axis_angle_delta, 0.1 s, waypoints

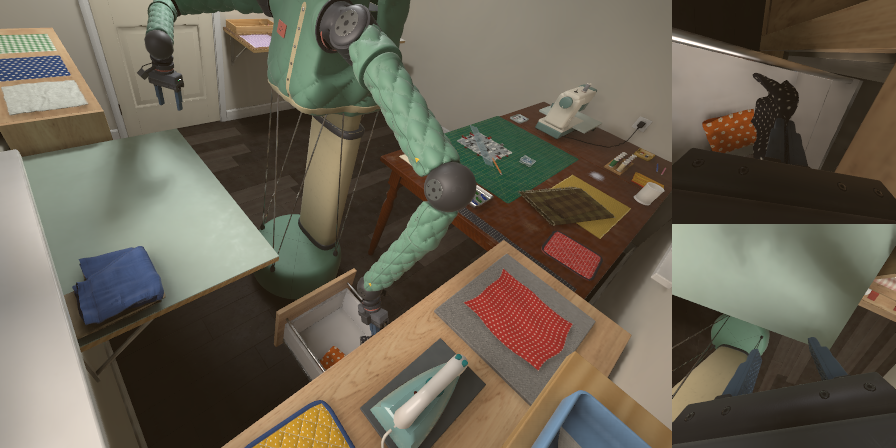R 494 -252 1011, -1 0 -100, 58 -81 0, 66. L 200 765 545, -1 46 -89, -1 89 46, 3. Base. Camera 837 1038 1663, -53 -50 -69, -78 61 16

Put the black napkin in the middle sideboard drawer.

right position: 0.1 0.0 0.1; rotation: 0.09 -0.05 0.99 0.2
left position: 0.0 3.0 -3.4; rotation: 0.99 0.11 0.00 2.3; gripper: 0.0
base: 0.0 0.0 0.0
